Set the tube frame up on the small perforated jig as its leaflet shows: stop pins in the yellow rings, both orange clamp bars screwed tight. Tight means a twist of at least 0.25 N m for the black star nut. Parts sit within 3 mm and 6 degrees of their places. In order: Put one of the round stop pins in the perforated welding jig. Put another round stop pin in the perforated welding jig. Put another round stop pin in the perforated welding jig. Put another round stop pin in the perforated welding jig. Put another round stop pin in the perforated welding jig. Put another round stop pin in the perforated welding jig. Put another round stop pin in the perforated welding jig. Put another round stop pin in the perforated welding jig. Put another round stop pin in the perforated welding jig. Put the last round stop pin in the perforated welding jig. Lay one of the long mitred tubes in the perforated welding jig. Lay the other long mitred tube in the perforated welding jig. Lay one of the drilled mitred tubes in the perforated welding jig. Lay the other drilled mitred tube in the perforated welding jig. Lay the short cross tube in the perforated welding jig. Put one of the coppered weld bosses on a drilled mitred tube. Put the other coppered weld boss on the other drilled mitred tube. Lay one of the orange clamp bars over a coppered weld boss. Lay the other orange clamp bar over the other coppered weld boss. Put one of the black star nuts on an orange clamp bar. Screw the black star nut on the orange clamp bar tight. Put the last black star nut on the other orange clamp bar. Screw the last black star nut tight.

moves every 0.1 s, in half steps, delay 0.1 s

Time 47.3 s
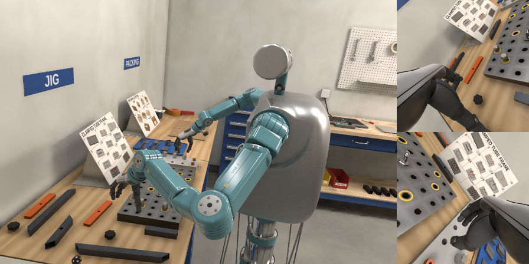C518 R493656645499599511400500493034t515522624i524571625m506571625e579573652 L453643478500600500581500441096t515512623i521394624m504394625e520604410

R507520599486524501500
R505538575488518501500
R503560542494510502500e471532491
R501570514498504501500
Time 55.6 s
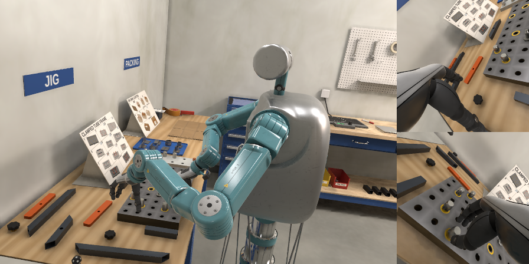C518 R496665534499600501401499511031t515524625i524569625m507570626e532602603 L453643478500600500581500441096t515512623i521394624m504394625e520604410

R470480578500508500500e516474560
R464490593499510498500e524474567
R461494600499510498500e528474566
R461496600500510500500e531474559
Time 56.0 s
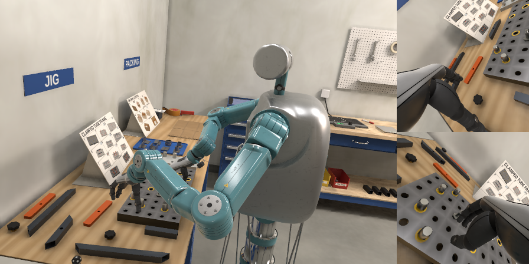C518 R489658550499600501401499517031t515524625i524570625m507570626e534596615 L453643478500600500581500441096t515512623i521394624m504394625e520604410

R461496600500510500500e532474554
R461494600500510500500e531476549
R461494600500510500500e529478543
R463494599500510500500e527478537
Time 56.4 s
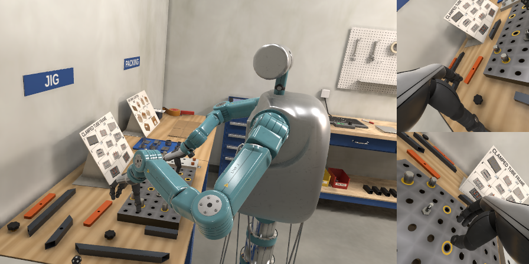C518 R482657568499600500403499523031t515524625i524570625m507570626e541590627 L453643478500600500581500441096t515512623i521394624m504394625e520604410

R462494597500510500500e525480531
R464496593500510500500e523484525
R468496582500508500500e518486519
R475496568500506500500e512488513
